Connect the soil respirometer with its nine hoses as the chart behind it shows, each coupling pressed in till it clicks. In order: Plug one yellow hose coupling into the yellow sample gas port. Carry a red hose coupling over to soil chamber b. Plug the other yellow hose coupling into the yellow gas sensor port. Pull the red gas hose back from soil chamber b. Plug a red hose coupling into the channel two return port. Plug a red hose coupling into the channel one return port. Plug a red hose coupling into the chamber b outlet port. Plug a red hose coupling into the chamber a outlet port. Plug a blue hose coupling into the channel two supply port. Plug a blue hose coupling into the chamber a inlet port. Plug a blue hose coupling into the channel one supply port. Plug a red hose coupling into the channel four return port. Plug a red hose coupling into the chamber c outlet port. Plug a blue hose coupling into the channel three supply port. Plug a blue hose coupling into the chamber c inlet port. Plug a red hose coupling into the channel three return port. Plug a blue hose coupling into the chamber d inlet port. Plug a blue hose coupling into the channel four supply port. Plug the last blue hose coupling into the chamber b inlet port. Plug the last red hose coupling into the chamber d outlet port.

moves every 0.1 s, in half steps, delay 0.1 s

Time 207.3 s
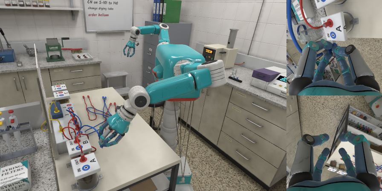C526 R469602660471596498509501400034t500476624i524500623m500524623r476500623e546551698 L465618379442580482538545581003t500502620i514500621m500486621r495500623e560558412

L462538472498500502500i460499458
L478524485t500473473i461499462m499540459r541500449
L491510495t500475477i464499468m499537465r539500456
Lt500479482i468499475m499533472r535500465
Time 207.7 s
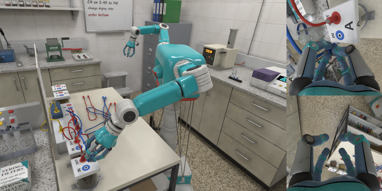C526 R469602660471596498509501400034t500476624i524500623m500524623r476500623e546551698 L457625373442579482538547580003t500502620i514500621m500486621r495500622e553562411

Li468499475m499533472
L502498500i468499475m499533472
L500500500500500502500i468499475m499533472
L499506504500498504500i468499475m499533472
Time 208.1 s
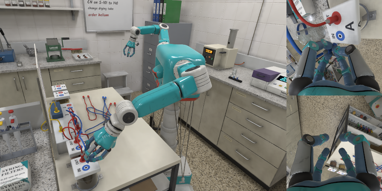C526 R469602660471596498509501400034t500476624i524500623m500524623r476500623e546551698 L457626373441579482538547580003t500503620i515500621m500486621r495500623e553562411

L497514508501498508500i468499475m499533472
L493518509501498510500i468499475m499533472
L493520509501496512500i468499475m499533472
L495518507i468499475m499533472
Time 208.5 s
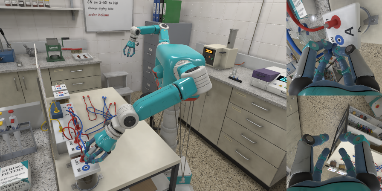C526 R469602660471596498509501400034t500476624i524500623m500524623r476500623e546551698 L455630375436575481533549581003t500503620i515500621m500486621r495500623e553563411

L498514502i468499475m499533472
L498508496i468498475m499533472
L497508492i468498475m499533472
L497508494i468498475m499533472
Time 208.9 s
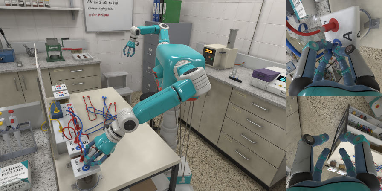C526 R469602660471596498509501400034t500476624i524500623m500524623r476500623e546551698 L455633374436574480532549581003t500503620i515500621m500486621r495500623e551564411

L500510500504500498500i468498475m499533472
L500518500505500495500t500476478i465498470m499536466r538500458e488502501
L500528500505500495500t500473475i462499465m499539461r540500452
L500534500505500495500t500471471i460499459m499541455r542500445
